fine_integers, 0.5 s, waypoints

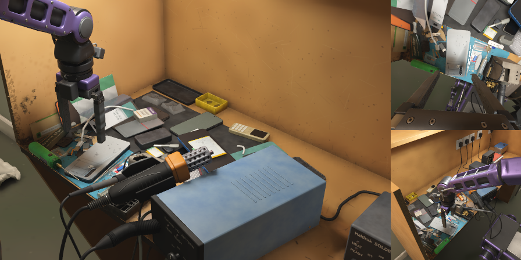R 455 356 885, -1 1 -100, 27 -96 -1, 80. Camera -68 -455 1493, 62 57 -54, 68 -73 1
45465,35638,88547,-31001,-4206,54,8000

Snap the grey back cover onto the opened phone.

43564,35108,93066,-31031,-4213,131,8000
